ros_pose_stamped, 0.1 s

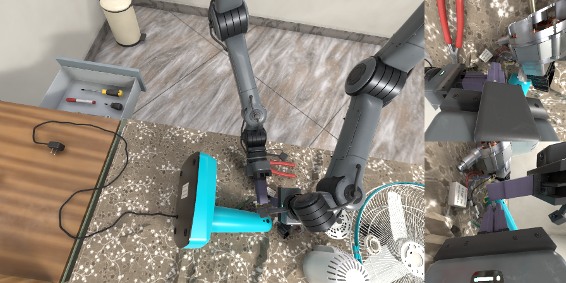R 390 -8 803, 95 19 -27, 26 7 96, 6. L 392 32 805, -24 -7 -97, 97 4 -24, 0. Base. Camera 506 -211 1476, -41 3 -91, -8 99 7
right_pose: {position: {x: 0.3897, y: -0.0084, z: 0.8027}, orientation: {x: 0.497, y: 0.621, z: 0.464, w: 0.390}}
right_gripper: {position: 0.0059}
left_pose: {position: {x: 0.3924, y: 0.0318, z: 0.8052}, orientation: {x: -0.685, y: -0.718, z: 0.109, w: 0.060}}
left_gripper: {position: 0.0000}
base: {forward: 0.0000, left: 0.0000, turn_left: 0.000}

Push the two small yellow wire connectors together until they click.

right_pose: {position: {x: 0.3892, y: -0.0003, z: 0.8036}, orientation: {x: 0.493, y: 0.624, z: 0.473, w: 0.379}}
right_gripper: {position: 0.0000}
left_pose: {position: {x: 0.3931, y: 0.0257, z: 0.8070}, orientation: {x: -0.686, y: -0.716, z: 0.118, w: 0.048}}
left_gripper: {position: 0.0001}
base: {forward: 0.0001, left: 0.0000, turn_left: 0.000}
